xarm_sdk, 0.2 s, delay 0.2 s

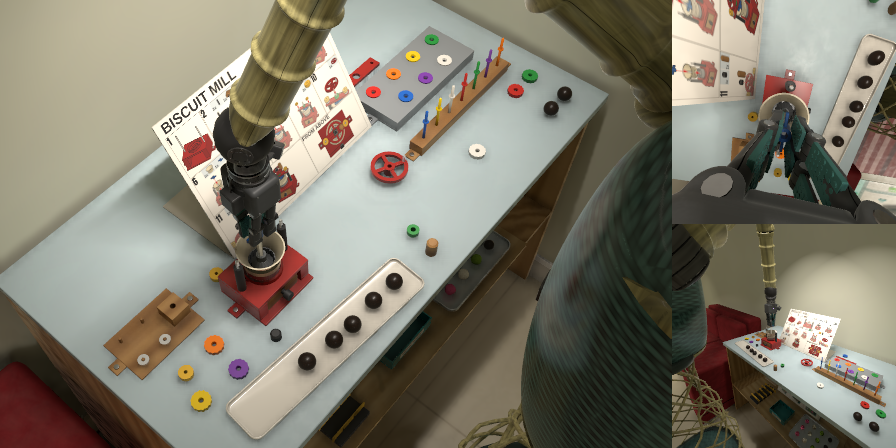R 677 33 983, 0 0 -100, -98 18 0, 13. Base. Camera 146 552 2062, 33 -46 -83, -81 -58 0
arm.set_servo_cartesian([677.0, 32.9, 983.2, 179.9, 0.3, -100.5])
arm.set_gripper_position(100)
base.move(0.0, 0.0, 0.0)

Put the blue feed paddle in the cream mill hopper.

arm.set_servo_cartesian([677.7, 32.9, 975.4, 180.1, 0.1, -100.5])
arm.set_gripper_position(2)
base.move(0.1, -0.1, 0.0)
